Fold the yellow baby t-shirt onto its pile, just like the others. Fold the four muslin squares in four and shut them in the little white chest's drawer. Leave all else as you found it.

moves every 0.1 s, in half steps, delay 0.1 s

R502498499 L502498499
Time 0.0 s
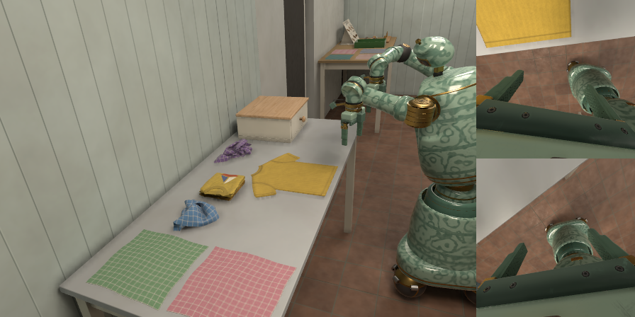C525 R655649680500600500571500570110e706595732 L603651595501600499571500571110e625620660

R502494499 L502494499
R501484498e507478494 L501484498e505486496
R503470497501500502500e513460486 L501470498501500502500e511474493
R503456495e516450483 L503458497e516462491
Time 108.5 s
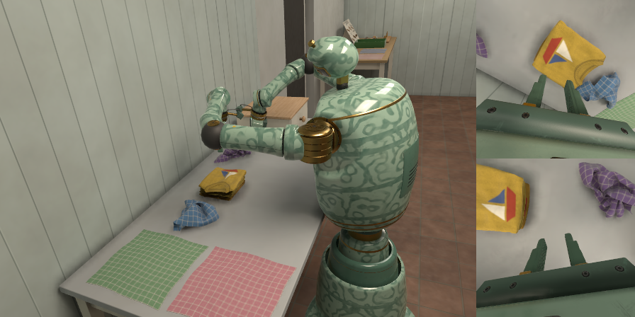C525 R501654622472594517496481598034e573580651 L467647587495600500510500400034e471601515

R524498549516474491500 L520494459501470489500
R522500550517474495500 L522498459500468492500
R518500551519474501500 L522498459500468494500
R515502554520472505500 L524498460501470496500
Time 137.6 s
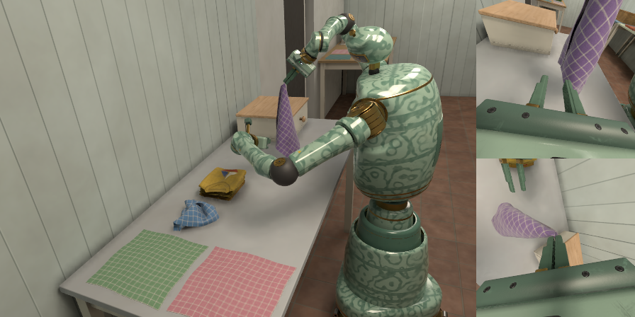C525 R541593632441574532434433535002e614545674 L514652614546534582588500452028e524633505

R501500475 L494494477495498504500
R500500461499500498500 L491490465491498505500
R500502454e472502472 L491488459489498505500
R500502454498500499500e468506473 L488488458489500507500
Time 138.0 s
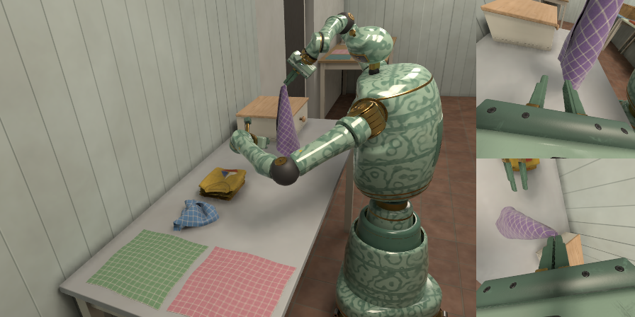C525 R541594625442575532434434535002e610544669 L512650607543540581588500453028e524630501

R500504454498500499500e475500468 L488490456488500508500
R501504450 L487486452485498506500
R502506448499498498500 L488488449485498506500
R500508448499498496500 L488488447484498509500
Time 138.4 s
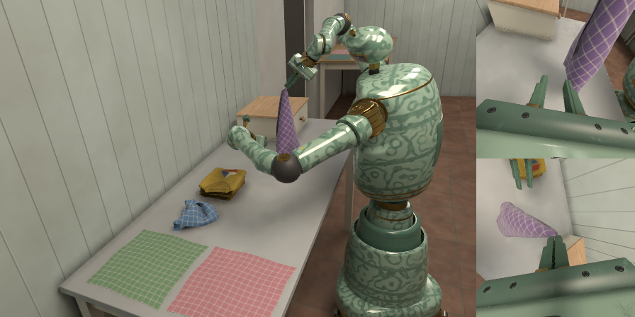C525 R541595614443576531433435535002e605543661 L509648597540550577589500454028e525624494

R501510450497500497500 L487488445482498509500
R504512453497500497500 L489488443480498512500
R505514457497500497500 L490490441476498513500
R506516469497500497500 L491494444475498513500
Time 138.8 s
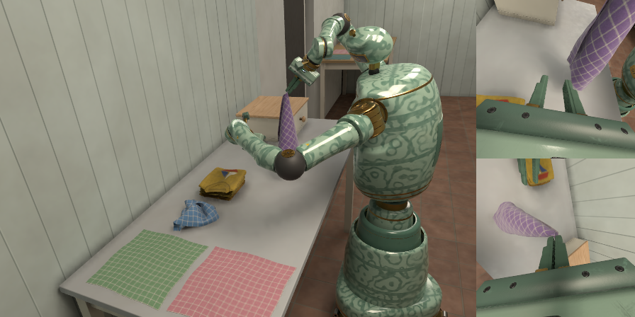C525 R541598605445578530431437537002e602543653 L507646585534563569590500455028e528617488

R505516482495500497500 L493498452473498514500
R507518494493498496500 L499500459473498514500
R509522504492498494500 L504502460471498514500
R511524509492500494500 L506502461471500514500
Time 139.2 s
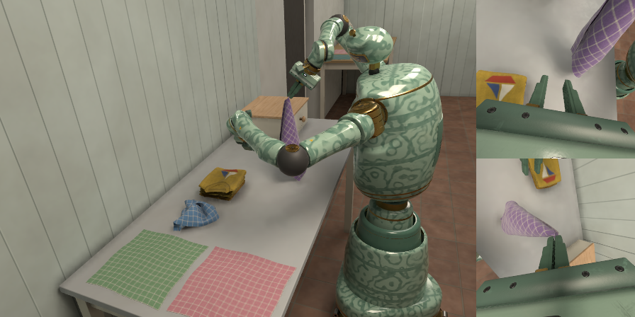C525 R542602603447581526429441539002e600544653 L506646576526579556590501457028e529612484

R513528511490500494500 L507502463469500515500
R512530515490500494500 L505502465469500515500
R513532519490500494500 L506502469468500513500
R514536521490500494500 L504502476471500514500e491474513
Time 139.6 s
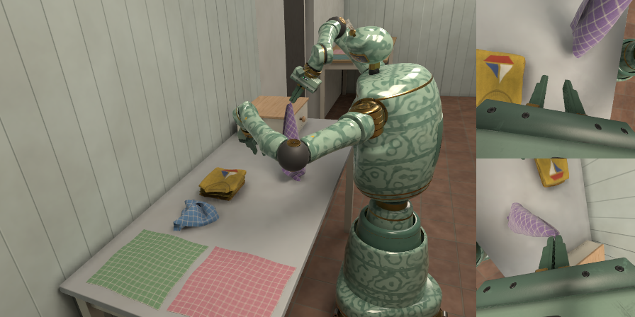C525 R545609606451585519427448543002e599547660 L507646568516593534590500457028e529608484

R516540522490498494500 L502502483471500514500
R516548529490498492500 L501502489476500511500
R516554537487498491500 L499502498481502507500
R515558541486500493500 L499504502487502506500
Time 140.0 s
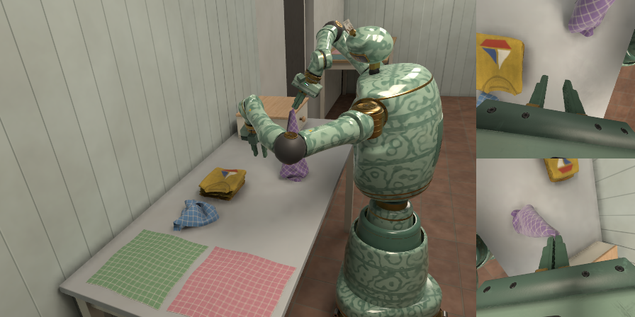C525 R548618611454588512424454546002e599554670 L507647566509598520590500457028e526604488

R516560543488500495500 L502504506489500505500
R513546534490498494500 L503504503493500504500
R509522516 L501502502497500503500
R503504503
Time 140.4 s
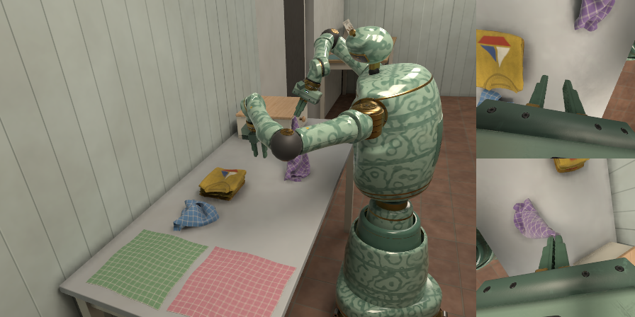C525 R550628618457590505422460548002e599562681 L507648567506599514590501456028e525603491

hold
L502498499
hold
hold
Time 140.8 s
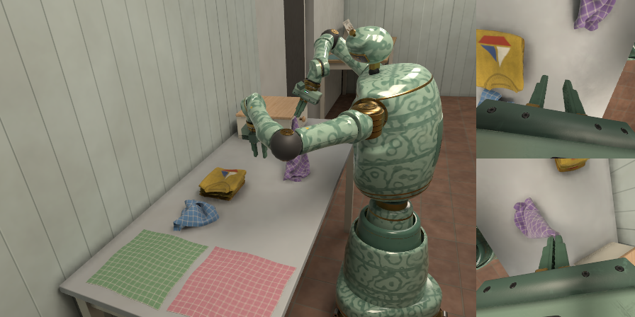C525 R550628618457590506422460548002e599561681 L507648567506599515590501456028e525603491

R500498500 L502498501
hold
hold
hold
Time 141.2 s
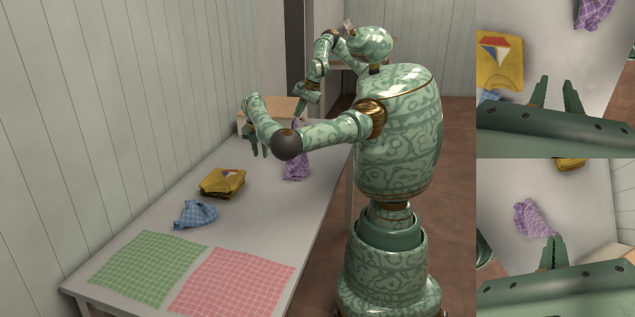C525 R550628618457590506422460548002e599561681 L507648567506599515590501456028e525603491

hold
hold
hold
hold
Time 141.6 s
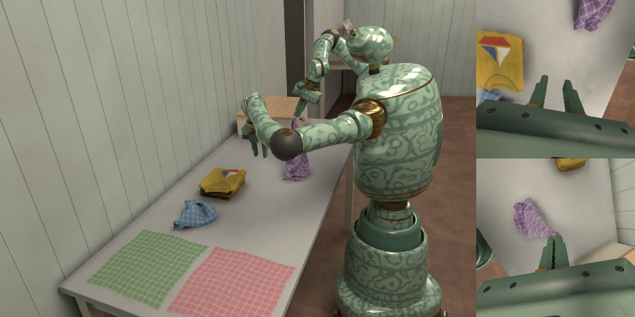C525 R550628618457590506422460548002e599561681 L507648567506599515590501456028e525603491

R507524517498500499500 L501502502496500501500
R512548536493500496500 L499504504492500502500
R515558548488498495500 L499506511490500503500
R514556546488498493500 L501506512490500503500
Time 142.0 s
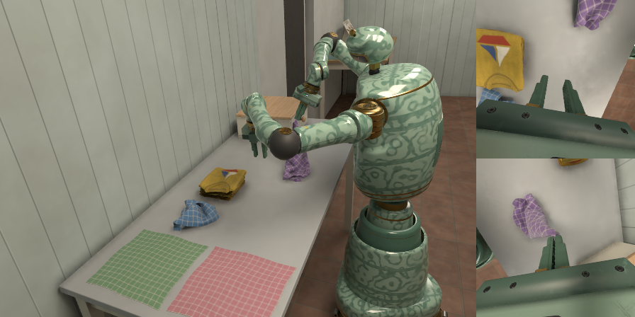C525 R552636624459591501421464550002e601569689 L507649568505599510590500456028e523603493

R516556543488498493500 L503506512493500504500
R515556541488498493500 L504506514
R513556542488496493500 L505506517498500501500
R513554542488496493500 L505506519498500501500
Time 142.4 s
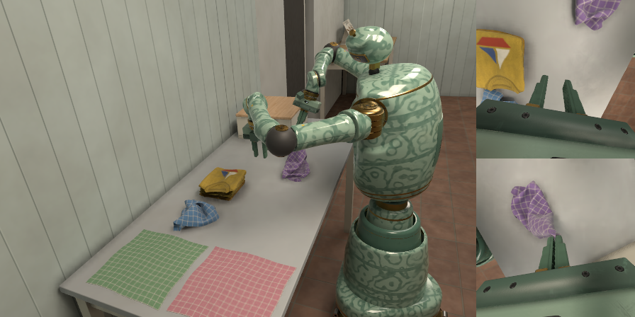C525 R555648633464593492418473551002e608583700 L507650571504600507590500456028e522603497

R513552542488498495500 L503506520
R513552540488498495500 L505506519498500501500
R513550540488498495500 L506506521498500501500
R511548541490496494500 L506506521
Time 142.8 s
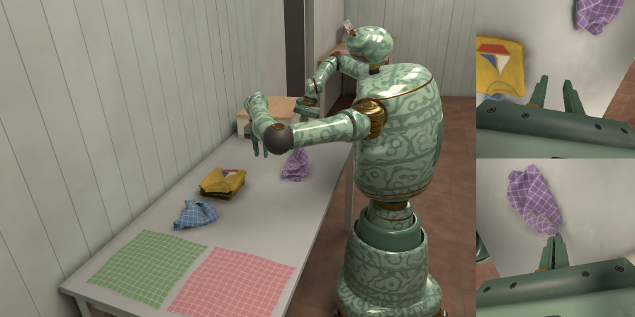C525 R558660643468593482416481551002e618595708 L508652576503600505590499456028e520603502

R513544540490496494500 L505506519
R513542540490498494500 L505506517499500502500
R513540540490498494500 L506506515
R513538540490498494500 L506504515496500501500
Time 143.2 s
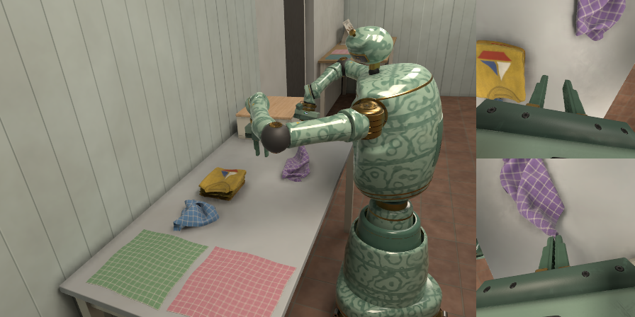C525 R560669651472593475415488550002e628602712 L509653580502600504590500456028e519603506

R512536538493496496500 L506504515
R512534538493496496500 L504504515498500501500
R512532536493498496500 L504504514499500502500
R511530534493498496500 L506504513497500503500
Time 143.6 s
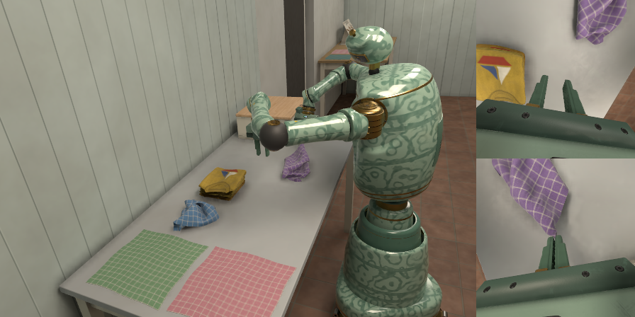C525 R563676659476592469413494549002e635607714 L510654583502600502590500456028e518603510

R511528534493498498500 L506502513
R511526534495498497500 L505502511498500501500
R511524532495498495500 L503502510498500501500
R509520527495498495500 L503502510
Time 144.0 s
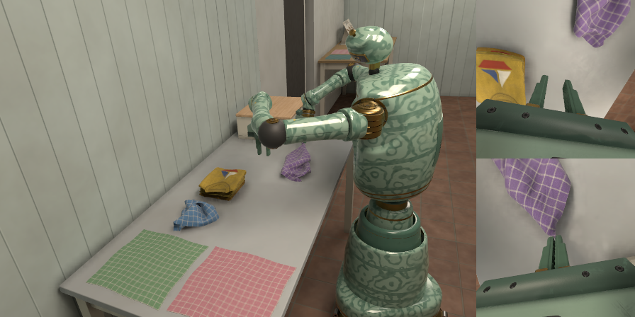C525 R565683666480591464412499547002e640610714 L511655585501600500590499456028e517603513

R507512517
L502500501
hold
hold
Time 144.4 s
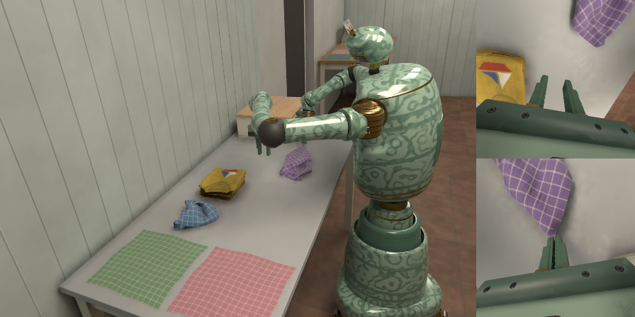C525 R566684668480591463412500547002e641611714 L511655586501600500590500456028e517603514

hold
hold
L519514503500504500503
L539530506500508500500
L554540508500510500500
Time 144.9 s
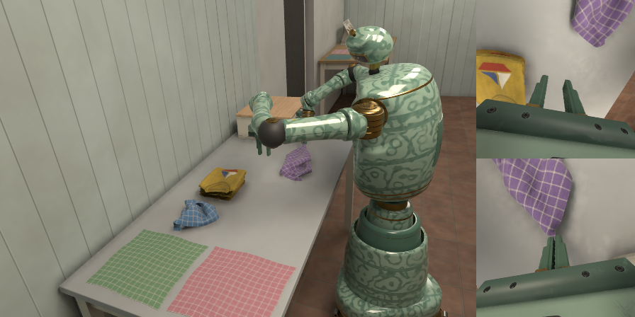C525 R566684668480591463412500547002e641610714 L515659587501600500589499454031e517604515

L559544511501512502500
L566550513501514502500
L570552514500514500500
L573552516500514500500
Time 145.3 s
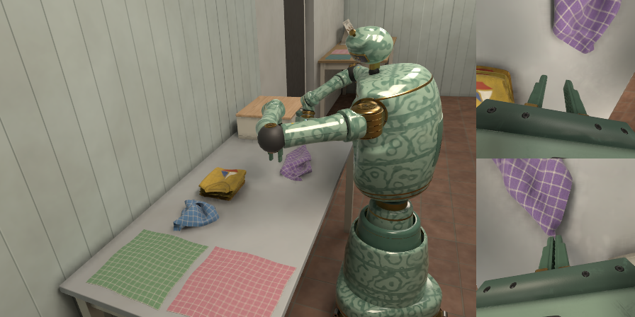C525 R566684668480591463412500547002e641610714 L526668589499600500585500447031e516610518

L573552517500514500500
L571548518500514500500
L565542518500512500500
L556538516499510498500
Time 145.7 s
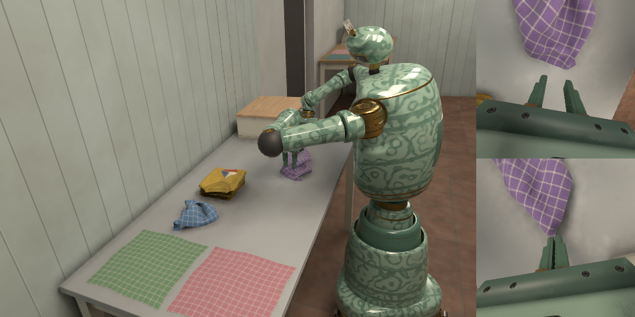C525 R566684668480591463412500547002e641610714 L541678593499600499579500439031e517617527

L549532514501508498500
L529518509502506499500
hold
hold
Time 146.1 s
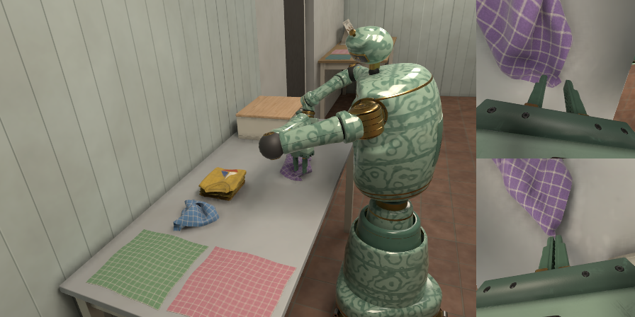C525 R566684668480591463412500547002e641610714 L549684595500600500575500434031e517621531

hold
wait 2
L498500499
hold
hold
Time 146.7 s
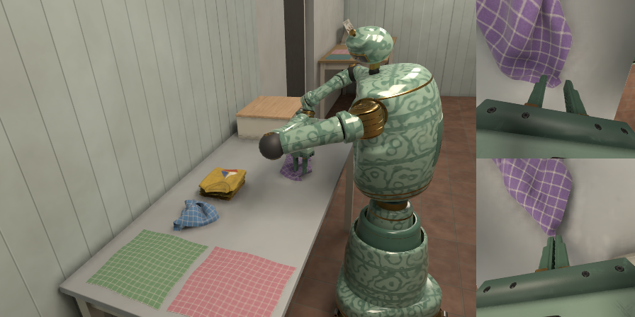C525 R566684668480591463412500547002e641610714 L549684595500600500576500434031e517621530

hold
L501506496500498500500
L497520490501492502500
L496532486503488503500
L496536485503488503500
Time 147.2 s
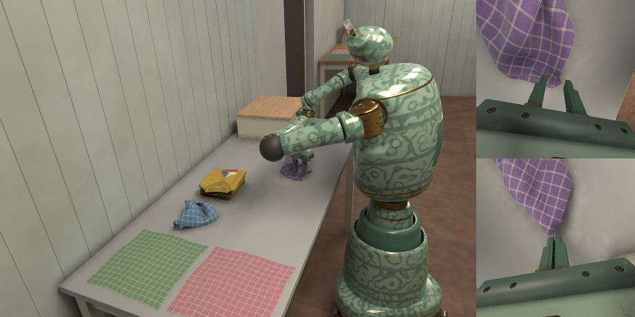C525 R566684668480591463412500547002e641610714 L548688593498600501579502438031e518624528

L496528486503490503500
L498514492
L501506498
L502504499
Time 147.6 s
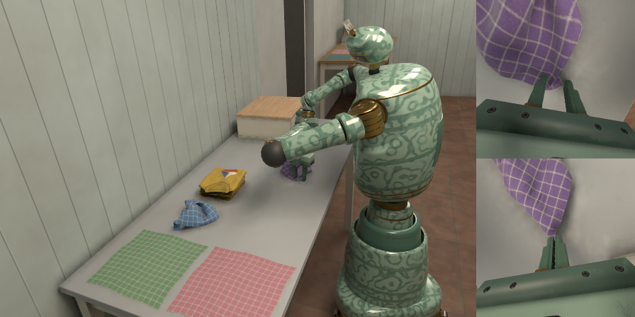C525 R566684668480591463412500547002e641610714 L548692591497600502581504442031e519626526

L502504499
hold
L502504499
hold
L500504500499500498495
L497504503
L495504505499500498495
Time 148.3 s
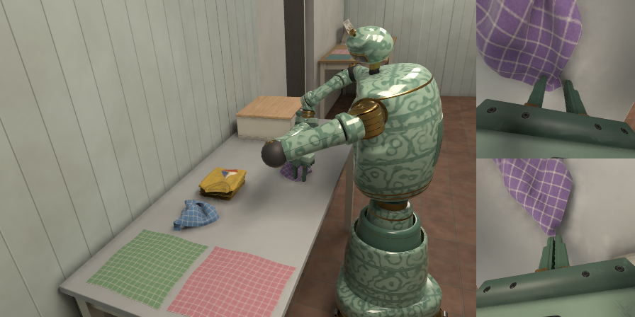C525 R566684668480591463412500547002e641610714 L547692592497600502581504442026e519627526

L493502506
L495502504500500500495
L495504504
L495504504498500501494
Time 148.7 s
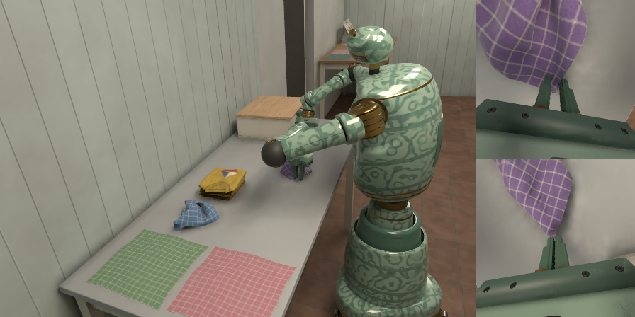C525 R566684668480591463412500547002e641610714 L546692593497600502581504442016e519627526

L493502504
L495502504500500500497
L495504504
L497504503500500500495
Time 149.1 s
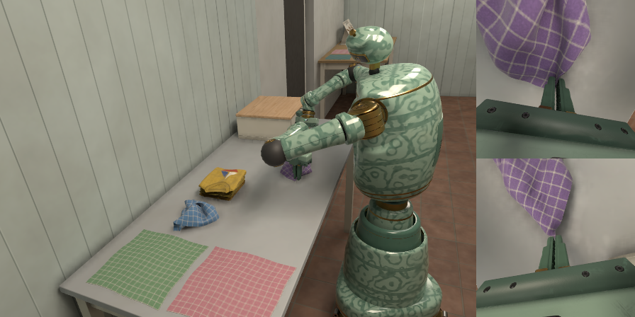C525 R566684668480591463412500547002e641610714 L545692593497600502581504442005e519626527

hold
L498502501
hold
hold
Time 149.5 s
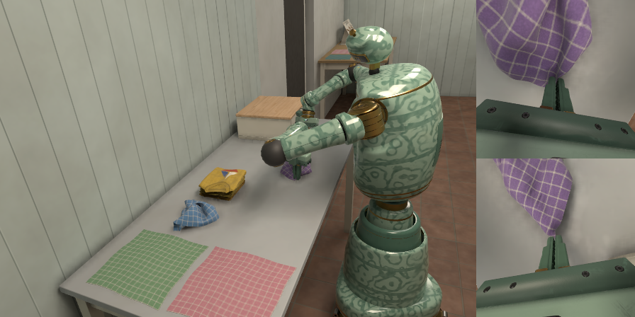C525 R566684668480591463412500547002e641610714 L545692594497600502581503442003e518626527

L500504500
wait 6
R500490500 L497488497501500498500
R499478498498498501500 L496470495503498495500
R498470494497498503500 L494456493505496495500
R498466492 L494450493505496495500
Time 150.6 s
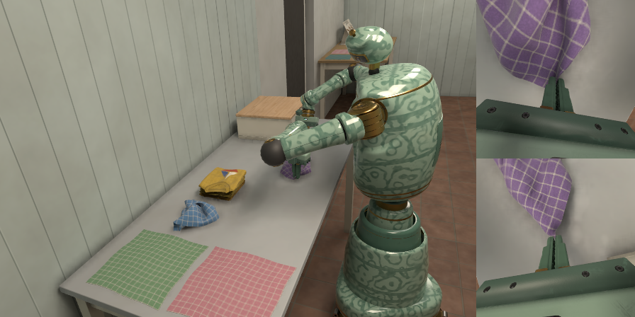C525 R566680667480590462412500547002e642609714 L544687593500600504582503443003e518623524

R498462494498500501500 L492446494507494494500
R498460492496500501500 L488444493507494494500
R497456490496500501500 L485442492506494492500
R495452491496500501500 L485438490506494492500
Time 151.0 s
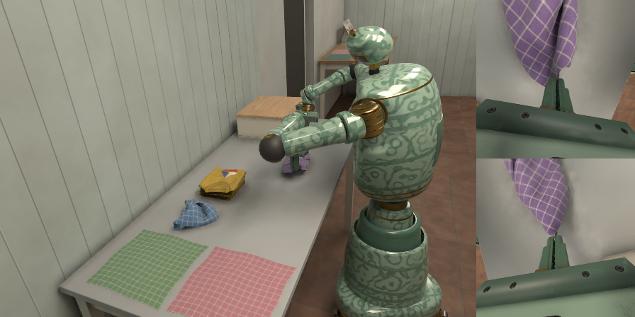C525 R565671666478589460412500547002e643607714 L541675592504600509584501446003e517616518

R495450489494498502500 L483436490508494492500
R494446487495498504500 L481434491512496491500
R494444487495498504500 L477436492514496492500
R490444486494498502500 L473438493514494492500
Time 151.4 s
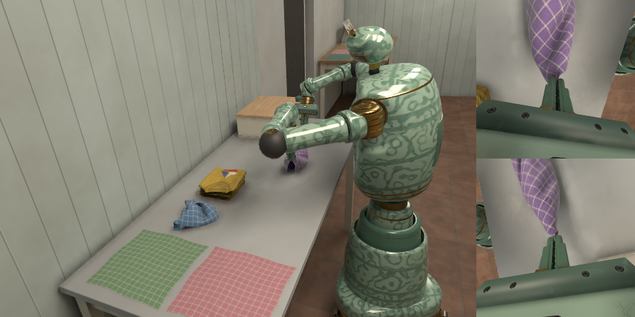C525 R564662664477587457411499546002e643604714 L538663590509598516586500449003e518610509

R488444487492498502500e491478498 L471440493514494492500
R488446487492498502500 L469442494514494492500
R486446487495498504500 L469444494512496492500
R486448487495498504500 L470448496512496492500
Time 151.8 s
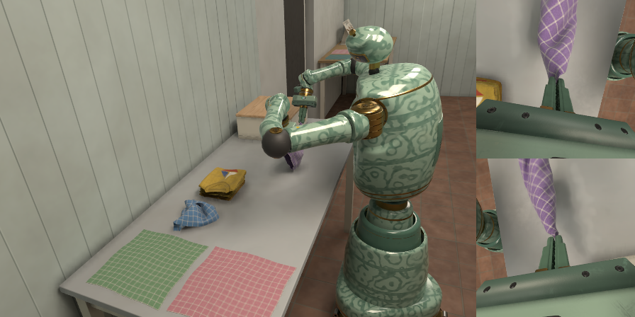C525 R561649661476585452411500545002e641600714 L531649589515595528588500453003e520606502

R487452489494498502500 L470454496511496495500
R489456489494498502500 L472458495511496495500
R489460489 L474462495509496495500
R489464491497500503500 L476468496509496495500
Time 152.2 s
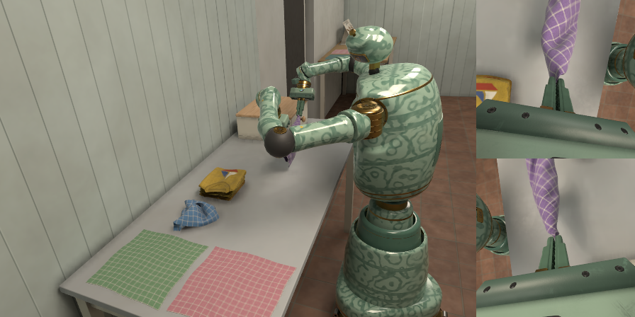C525 R558640659476583449410500544002e639597714 L525641588518592535589500455003e521604498

R494478493 L485480498
hold
hold
hold
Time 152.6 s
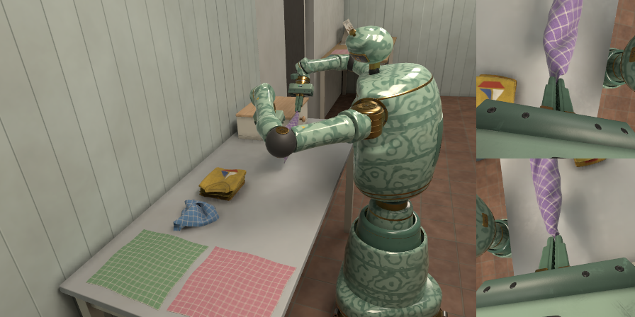C525 R557637658475582449410500544002e638596713 L522637588518591538590500456003e522604497

hold
hold
hold
hold
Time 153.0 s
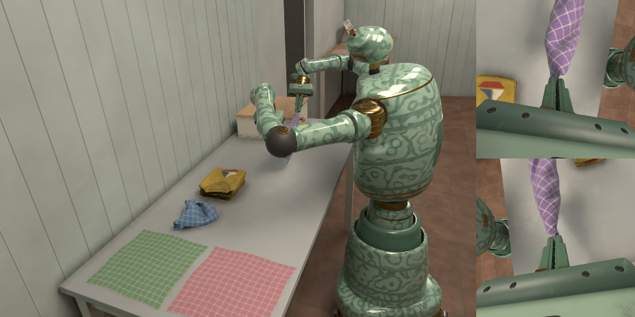C525 R557637658475582448410500544002e638596713 L522637588518591538590500456003e522604497

hold
hold
hold
hold
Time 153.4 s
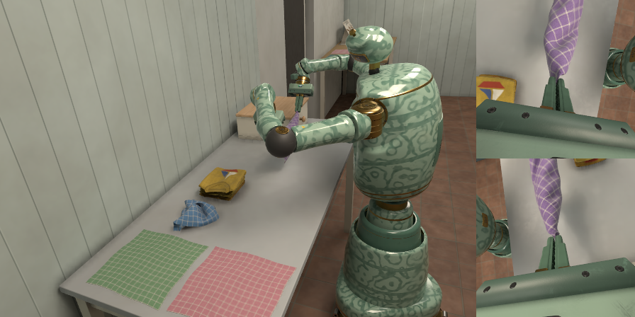C525 R557637658475582448410500544002e638596713 L523637588518591538590500456003e522604497

hold
R500498500
R503498497 L505500496
R511500487 L513500488
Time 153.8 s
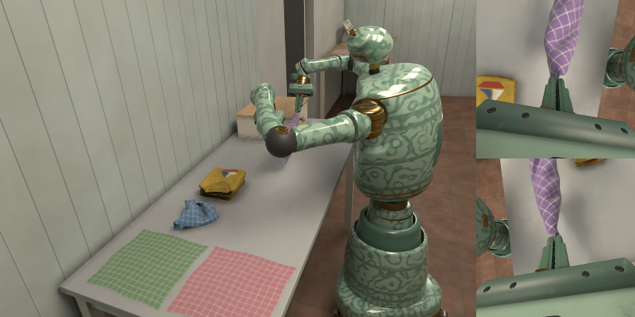C525 R557637658475582448410500544002e638596713 L523637587518591538590500456003e522604497

R519500478 L521500480
R524500473 L524500475
R526500472 L526500474
R528502472 L528502474499500498500
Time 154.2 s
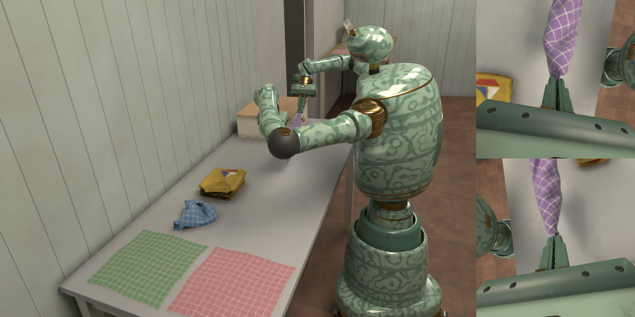C525 R561637653474582449410499544002e640596714 L527638583518591538590500456003e524604492

R531504471 L532504473
R534506472499498498500e515496502 L536504474
R536508474e515494500 L539506475
R539512475 L539510477
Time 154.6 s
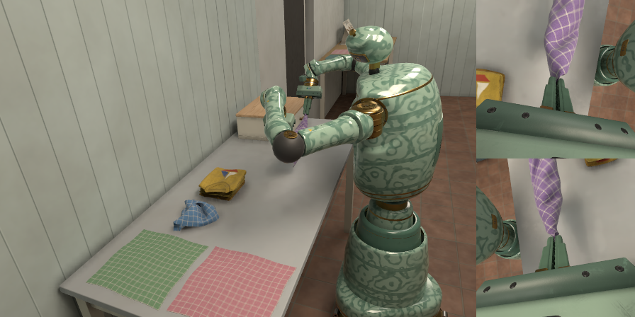C525 R568638647475582448410500543002e643596714 L534639577519591538590500456003e528604486

R539518477504500499500 L538518479
R535528482505500496500 L533526483
R515532494507500496500 L517532493
R486530508509500495500 L487530506
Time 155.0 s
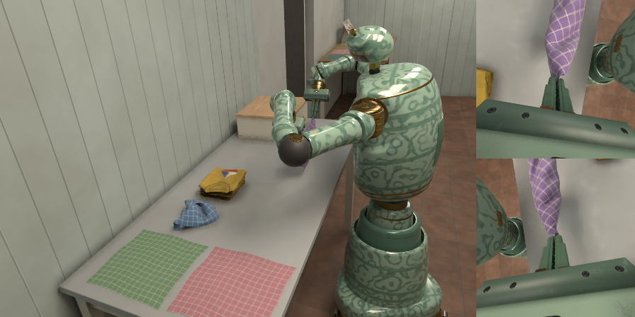C525 R574643643476584451410500543002e645597714 L540643574519591538590500456003e530606482

R465528516511500495500 L465528518
R455528518511500495500 L456528520497498503500
R456530520513500494500 L456528520495498504500
R460530519515500494500 L458528520493500504500
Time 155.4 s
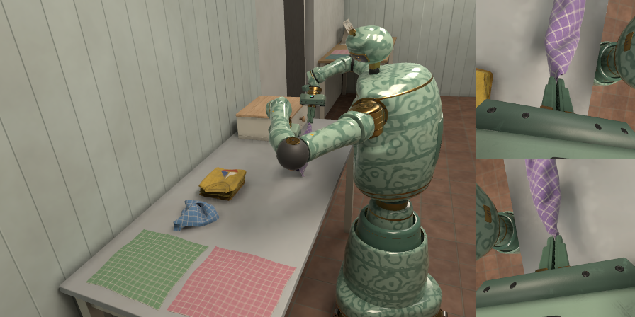C525 R567649647480588457410500543002e635597713 L533649577518591536590499457003e527609487

R460532519515500494500 L460532519493500504500
R461534517515500494500 L462534519493500506500
R463538516515500494500 L463536518495498504500
R467538515515500494500e452496484 L465538516495498504500
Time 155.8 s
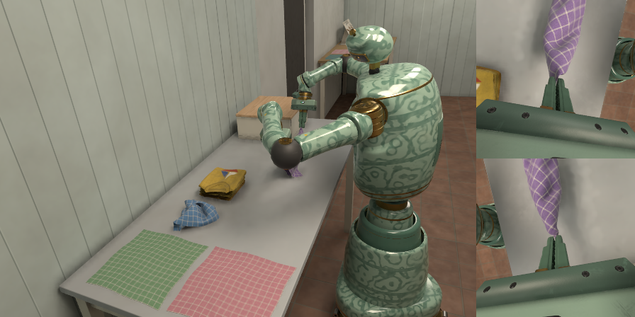C525 R559657651485593467410501543002e624597711 L525657581516594531590499456003e524612493

R469540515515500494500 L467540515493500504500
R469540515515500494500 L471540514493500504500
R473540514513500494500 L473538514493500506500
R474538511513502494500 L473538514495498505500
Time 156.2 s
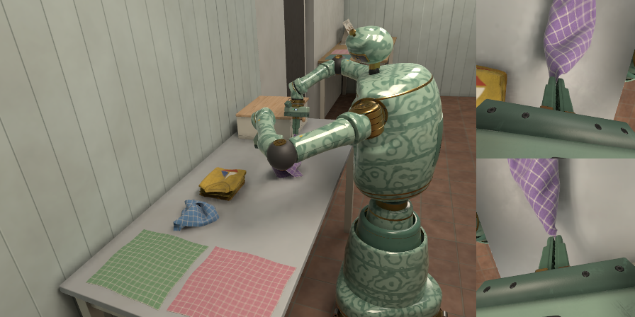C525 R552665654490597476410501543002e615598707 L518665585514595527590499456003e522616499

R476538511514502496500 L476538511495500504500
R478538510514500496500 L478538510495500504500
R480536510513500494500 L480536510493500504500
R482536509511500495500 L482536509493498504500
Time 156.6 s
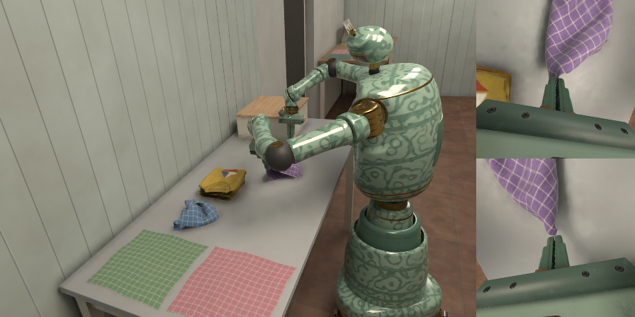C525 R547674656494599486410500543002e607600703 L513674587511597522590500456003e520619505

R483534507510500497500 L482534509495498504500
R485532506508500498500 L486530508495500504500
R489530505507500496500 L487528506495500504500
R489528507506500498500 L489528505495500504500
